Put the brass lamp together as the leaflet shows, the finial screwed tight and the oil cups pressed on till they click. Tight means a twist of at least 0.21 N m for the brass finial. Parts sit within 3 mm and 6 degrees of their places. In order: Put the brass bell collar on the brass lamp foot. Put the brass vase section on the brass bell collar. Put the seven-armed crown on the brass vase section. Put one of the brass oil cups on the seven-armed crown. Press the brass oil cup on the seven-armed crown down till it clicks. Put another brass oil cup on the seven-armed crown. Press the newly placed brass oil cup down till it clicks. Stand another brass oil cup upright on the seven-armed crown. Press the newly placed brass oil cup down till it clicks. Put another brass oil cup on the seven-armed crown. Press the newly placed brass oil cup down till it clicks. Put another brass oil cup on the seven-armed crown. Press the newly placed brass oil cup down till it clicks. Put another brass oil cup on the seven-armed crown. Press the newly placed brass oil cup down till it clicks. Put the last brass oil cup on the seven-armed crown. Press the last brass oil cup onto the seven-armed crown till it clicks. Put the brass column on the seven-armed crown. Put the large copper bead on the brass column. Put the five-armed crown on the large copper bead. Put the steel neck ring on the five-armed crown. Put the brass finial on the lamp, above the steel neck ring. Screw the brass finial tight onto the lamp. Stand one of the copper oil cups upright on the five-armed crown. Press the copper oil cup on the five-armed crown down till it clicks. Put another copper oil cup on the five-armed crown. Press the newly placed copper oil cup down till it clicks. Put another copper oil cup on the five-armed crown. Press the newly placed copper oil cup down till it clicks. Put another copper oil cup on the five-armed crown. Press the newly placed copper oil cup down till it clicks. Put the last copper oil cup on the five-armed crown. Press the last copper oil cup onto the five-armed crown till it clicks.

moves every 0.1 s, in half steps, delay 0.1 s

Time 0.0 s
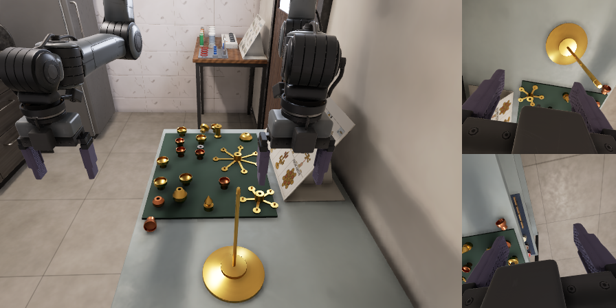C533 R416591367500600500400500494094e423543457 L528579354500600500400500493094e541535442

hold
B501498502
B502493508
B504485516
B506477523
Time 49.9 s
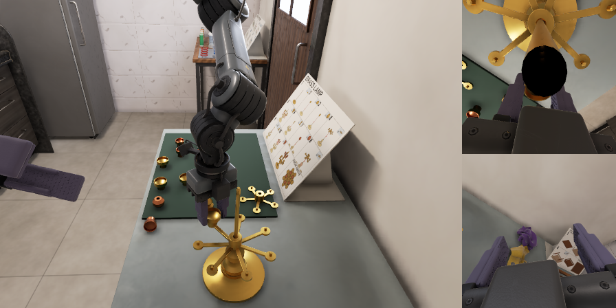C533 R460539301598517491508421439094e322529338 L491616365500600499417500445039e493519434

hold
L500500500500500500510
L500500500500500500508
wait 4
L500490500
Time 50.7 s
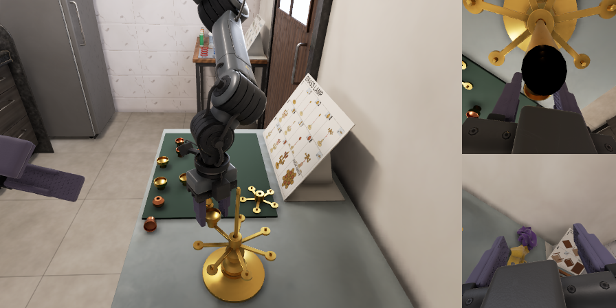C533 R460539301598517491508421439094e322529338 L491616365500600499417500445047e493519434

L500474500
L502472501
L502484501
hold
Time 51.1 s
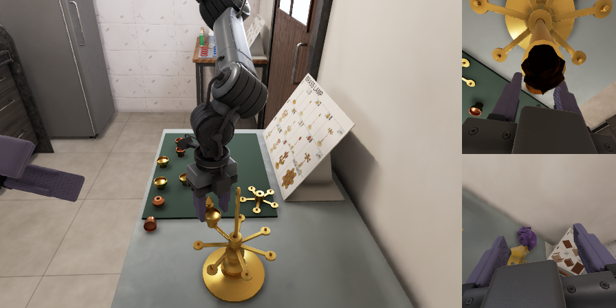C533 R460539301598517491508421439094e322529338 L491612365500600499417500445047e494518435

hold
L500500500500500500475
hold
hold
L500500500
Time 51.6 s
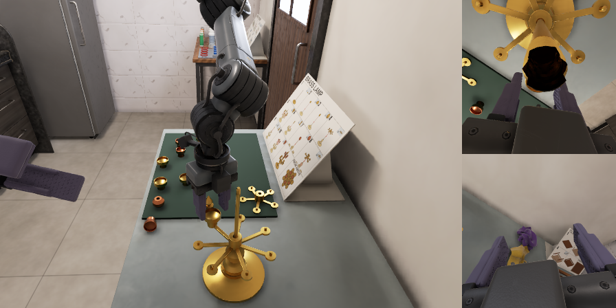C533 R460539301598517491508421439094e322529338 L491611365500600499417500445033e494518435

hold
hold
L500502500
L500512500
L500522500
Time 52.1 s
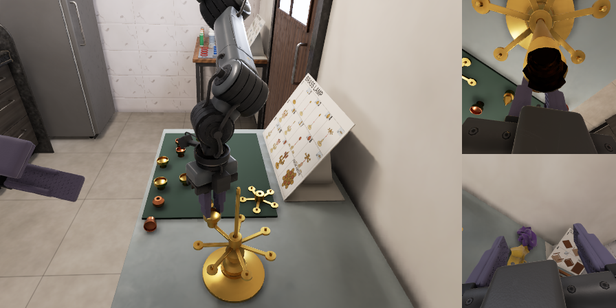C533 R460539301598517491508421439094e322529338 L491612365500600499417500445022e494518435

L498524499
L497522501
hold
hold
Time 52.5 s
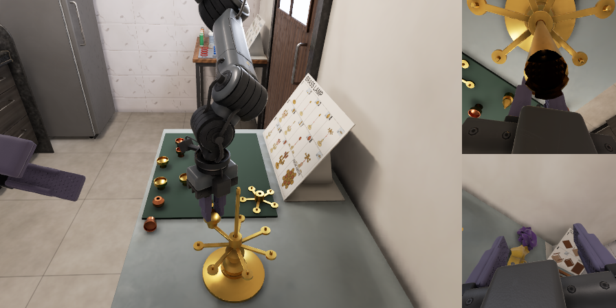C533 R460539301598517491508421439094e322528338 L491614364500600499417500445022e494518435

hold
L499502502
L497486505502498501536
L495476524502494501500
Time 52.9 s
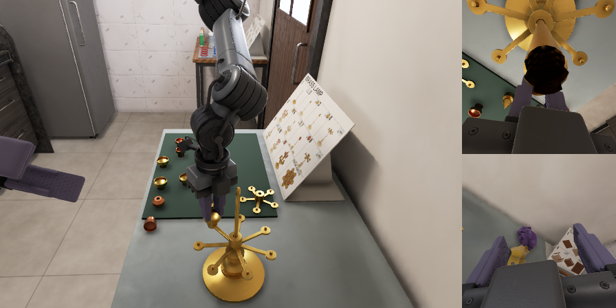C533 R460539301598517491508421439094e322529338 L491613365500600500417500444022e494518435

L490476548500490500500e507488550
L483482578500486500500
L479482594499484502500
L482486602499484502500
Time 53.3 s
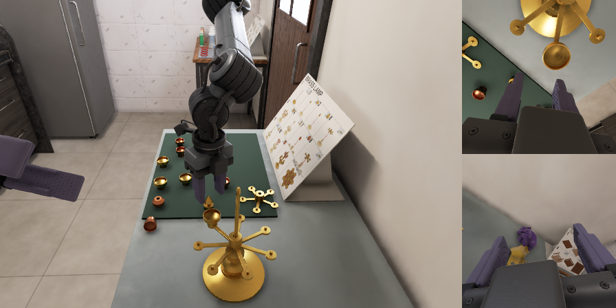C533 R460539301598517491508421439094e322529338 L488608381500600499423500436058e494516451

L484494603500486500500
L487502602500486500500
L490506604500486500500
L492508605502486501500
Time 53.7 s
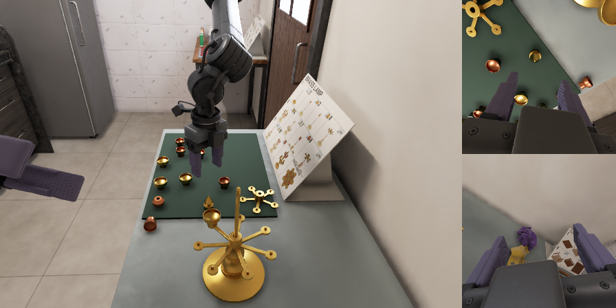C533 R460539301598517491508421439094e322529338 L485608404500600499431500428058e491509473

L493510603500488500500
L493514603500488500500e482444575
L494516606500488500500
L497514603500490500500
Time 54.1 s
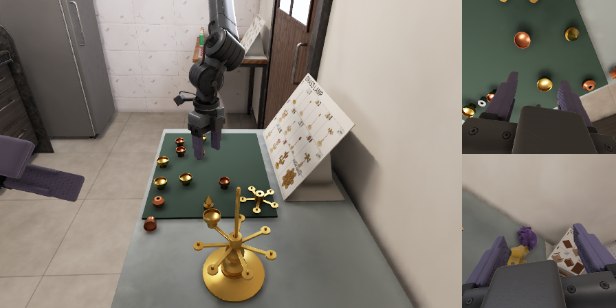C533 R460539301598517491508421439094e322529338 L484610427500600500438500421058e486497490

L495516604500490500500
L497516603500490500500
L497518603500490500500
L497518603498492499500
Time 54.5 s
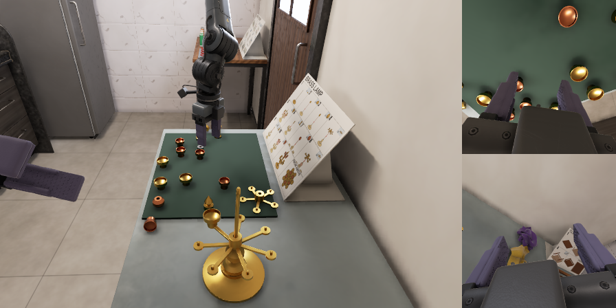C533 R460539301598517491508421439094e322529338 L483614450500600500444500417058e482486500

L497518603498492499500
L497518603500492500500
L497520603500492500500
L496520602500494500500
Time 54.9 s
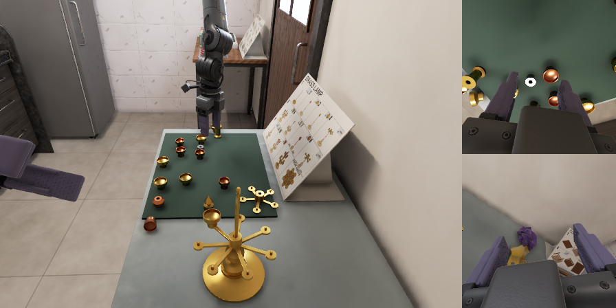C533 R460539301598517491508421439094e322529338 L483618473500600500450500414058e479479505

L495518604500494500500
L497518603500494500500
L497520603500496500500
L498520601500496500500
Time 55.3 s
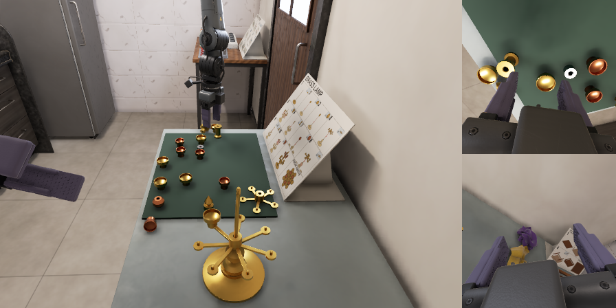C533 R460539301598517491508421439094e322529338 L482623497500600500453500412058e477478506

L497520598500496500500
L497518590500496500500
L498516574
L500514547
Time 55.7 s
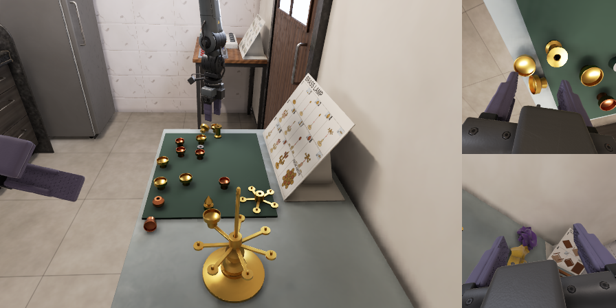C533 R460539301598517491508421439094e322529338 L482627516499600499455499411058e474482507

L502512523
L500508509
hold
hold
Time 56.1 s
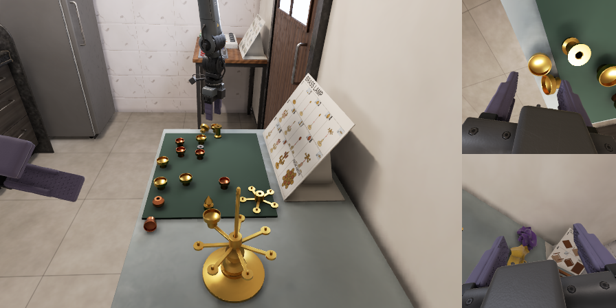C533 R460539301598517491508421439094e322529338 L482628520500600499455499411058e474484506

hold
L506520496
L512542494
L511552492500498500500e498556477
L509550495
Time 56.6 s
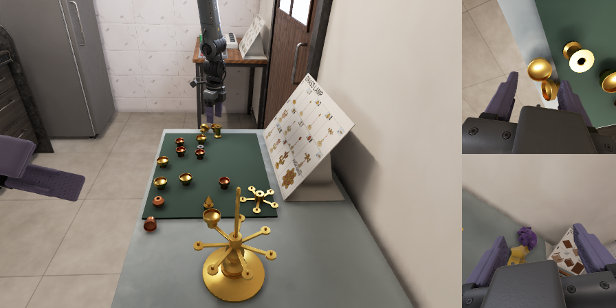C533 R460539301598517491508421439094e322529338 L483635519499600499455499410058e473493503

L507536499
L500522500
L499510502
hold
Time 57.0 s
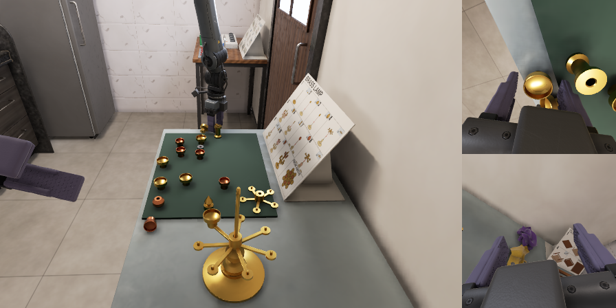C533 R460539301598517491508421439094e322529338 L484642518500600499456499410058e472499500

L500500500
L500500500501500498471
hold
hold
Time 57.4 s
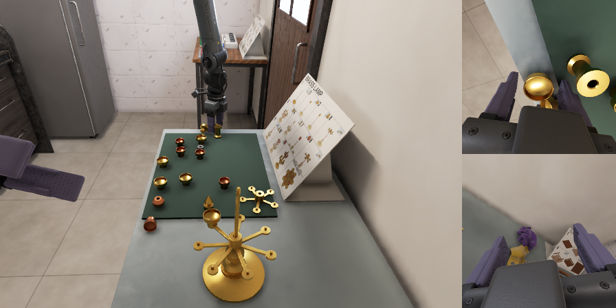C533 R460539301598517491508421439094e322529338 L484642518500600500456500410054e472499500

hold
hold
hold
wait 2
L501472498502502501500
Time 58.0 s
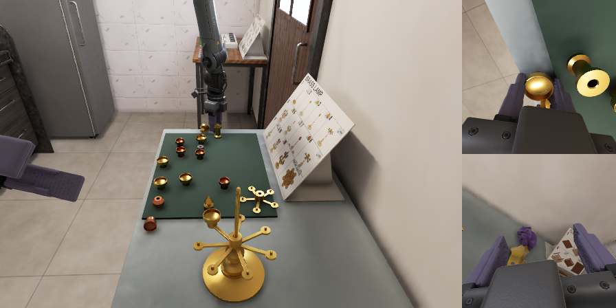C533 R460539301598517491508421439094e322529338 L484642518500600500456500410037e472499500

L501440498502504501500
L503414495500506500500
L498402481497506501500
L498404462497508501500
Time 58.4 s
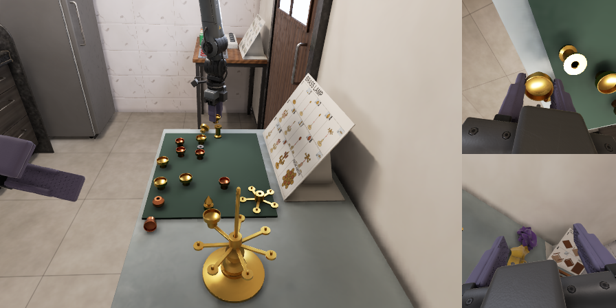C533 R460539301598517491508421439094e322529338 L484625516500600500453500412037e476480507

L499412442500508500500
L498432421500508500500
L496454405499508502500
L496478396499506502500
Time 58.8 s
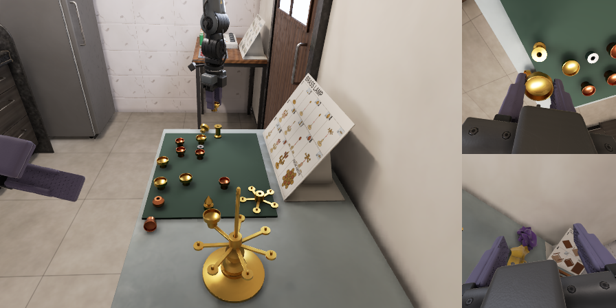C533 R460539301598517491508421439094e322529338 L483608497500600501447500415037e477464508

L497494394500506500500
L497506390498508499500
L499512391500508500500
L503512393500506500500
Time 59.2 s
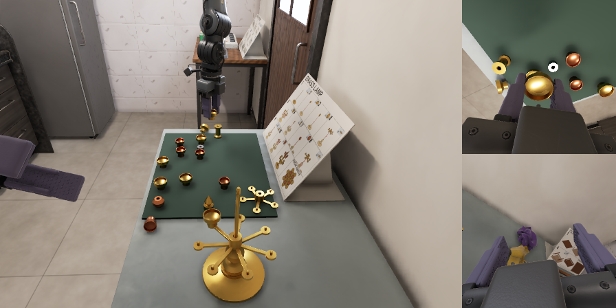C533 R460539301598517491508421439094e322529338 L483609476500600500442500418037e479470507

L505510392500506500500
L509506393500506500500
L512504391499506502500e520558467
L516502392499506502500
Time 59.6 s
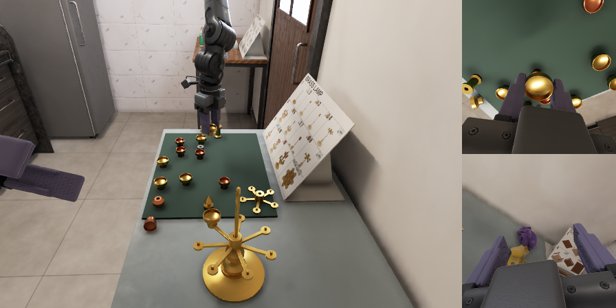C533 R460539301598517491508421439094e322529338 L484611452500600500439500421037e482483502

L521500395500506500500
L521498395500506500500
L524496394500506500500
L528492396500506500500
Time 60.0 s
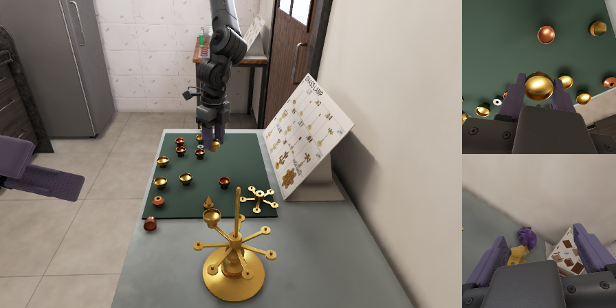C533 R460539301598517491508421439094e322529338 L489611428500600500435499424037e486497490

L529492397500506500500
L532490396500504500500
L533490398501504498500e531538413
L535488399501506498500
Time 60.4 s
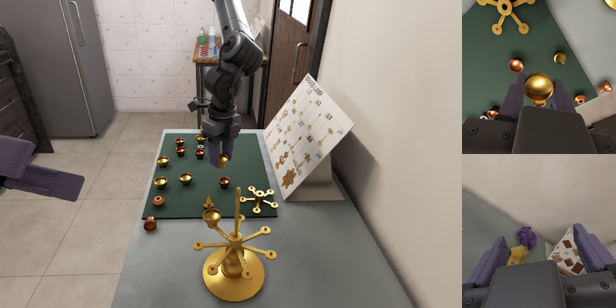C533 R460539301598517491508421439094e322528338 L496609405500600500432500427037e492507473

L535488399500506500500
L533490398
L533490398500504500500
L531490408
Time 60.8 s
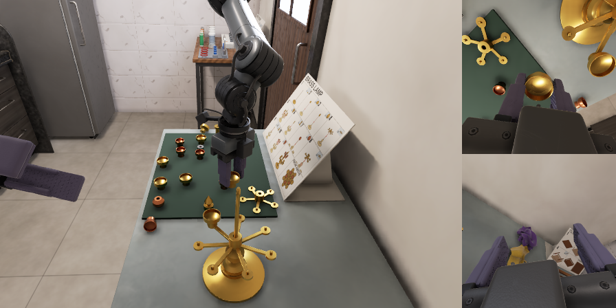C533 R460539301598517491508421439094e322528338 L503606382500600500429500429037e497513451

L525494425500504500500
L517500450
L510504474
L504504491
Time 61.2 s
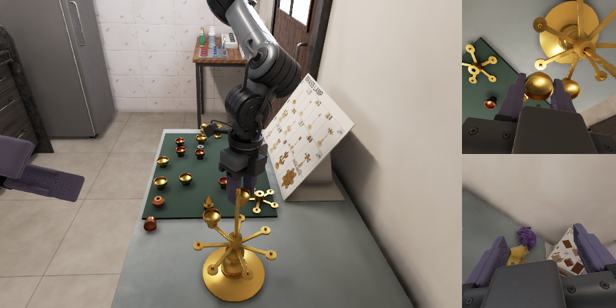C533 R460539301598517491508421439094e322528338 L507606370500600500428500431037e498514439

L502500496
hold
hold
L499518502
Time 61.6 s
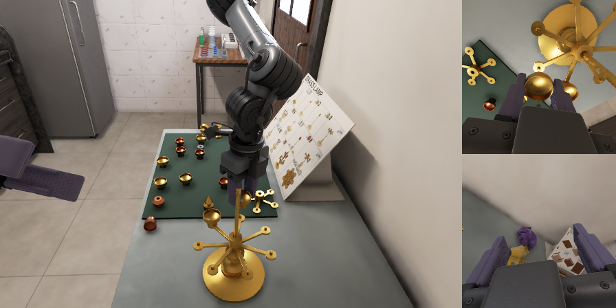C533 R460539301598517491508421439094e322528338 L507606369500600500428500431037e498514439

L499538502
L498542499
L498534499
L500524500
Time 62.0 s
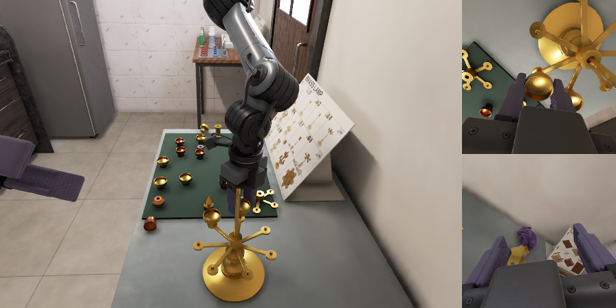C533 R460539301598517491508421439094e322528338 L507614369500600500428500431037e496516437

L502516501
L500508500
hold
hold
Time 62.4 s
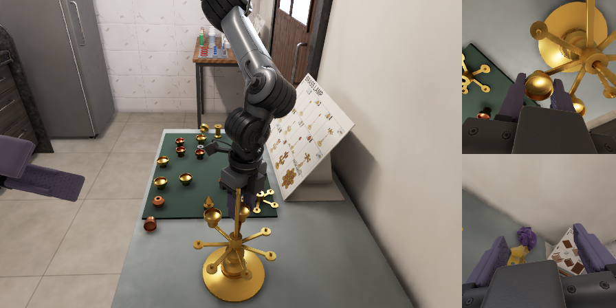C533 R460539301598517491508421439094e322528338 L507617370500600500428500431037e495517437

L500502500500500500510
hold
hold
hold
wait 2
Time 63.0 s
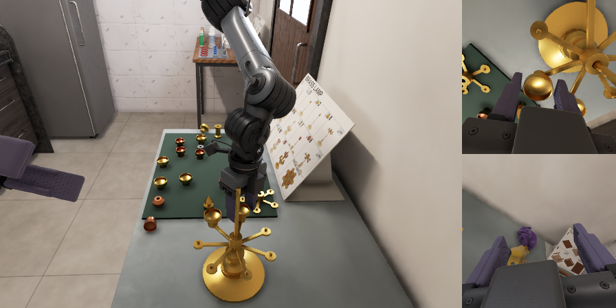C533 R460539301598517491508421439094e322528338 L507617370500600500428500431047e495517437

L500490500
L500474500
L500472500
L500484500
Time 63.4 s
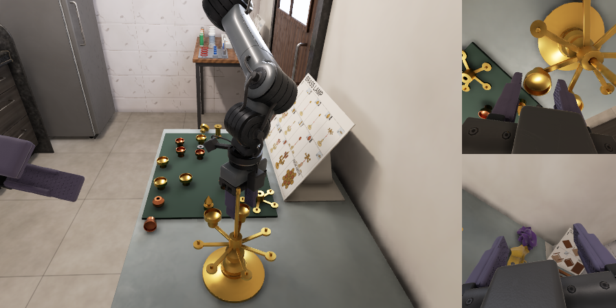C533 R460539301598517491508421439094e322528338 L507612369500600500428500431047e496516438

L500494500
hold
hold
L500500500500500500474
hold
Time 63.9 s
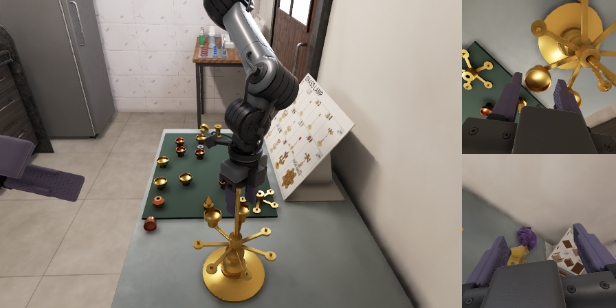C533 R460539301598517491508421439094e322528338 L507612369500600500428500431047e496515438

hold
hold
hold
hold
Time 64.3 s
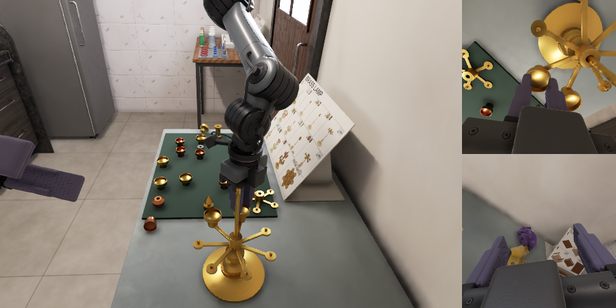C533 R460539301598517491508421439094e322528338 L507612369500600500428500431021e496515438

L500502500
L500512500
L500520500
L500520500
L498520504
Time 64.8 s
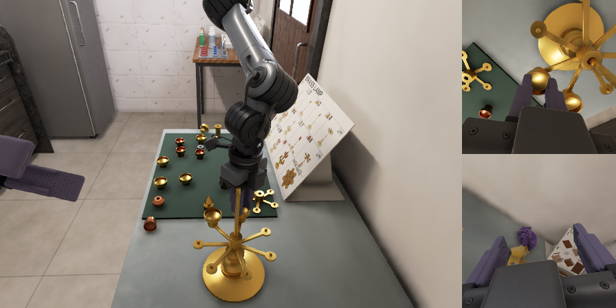C533 R460538301598517491508421439094e322528338 L508614369500600499428500431022e496516437

L496520503
hold
L496520503503500499500
hold
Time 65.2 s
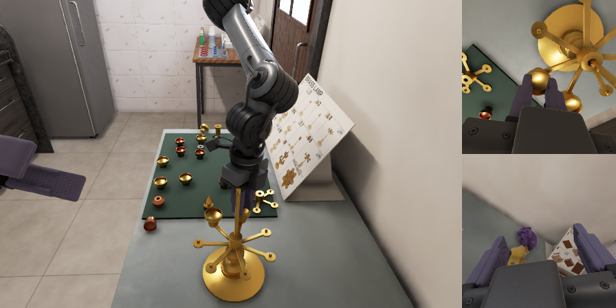C533 R460539301598517491508421439094e322528338 L508614369500600499427499431021e496516437

L495518502
L494502504e504496497
L495486506503500499537e508490506
L496482522498510499500
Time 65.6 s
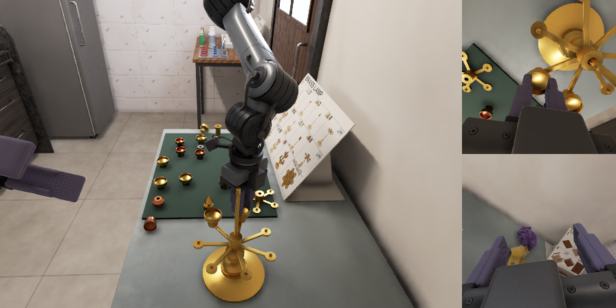C533 R460539301598517491508421439094e322529338 L507612370500600499427500432021e497515438

L496482545496520498500
L490488577495528497500
L488490594493532497500
L487492607492532498500
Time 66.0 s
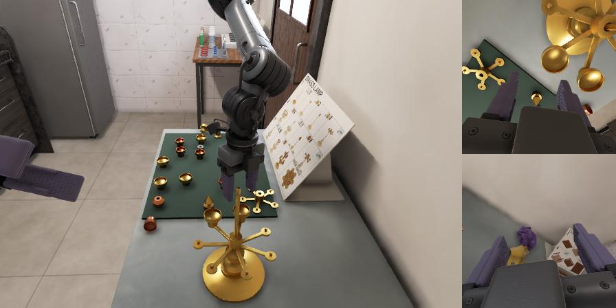C533 R460538301598517491508421439094e322528338 L506610385502600495415499447058e497511456

R500500500 L488492605492532498500
L483496605492530498500
L481502604492528498500
L481506604493528497500
